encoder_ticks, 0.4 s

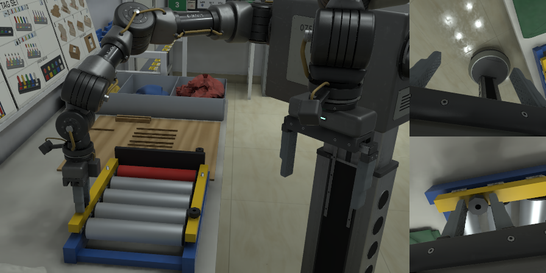R joints 93 20 -126 60 -60 19 0, 643 -290 102, 0 0 -100, -71 -70 0, 37. L joints 130 27 -129 90 -72 35 147, 564 288 373, 0 0 -100, 0 -100 0, 110. Torso joints 795. Base. Camera 1097 598 691, -64 -66 -39, -73 68 3
3109,2273,613,2733,1364,2269,2049,37,3524,2355,581,3074,1233,2442,3717,110,795,0,0,2048

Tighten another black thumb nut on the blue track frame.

3111,2274,606,2738,1370,2270,1474,37,3524,2356,582,3075,1232,2442,3717,110,794,0,0,2048
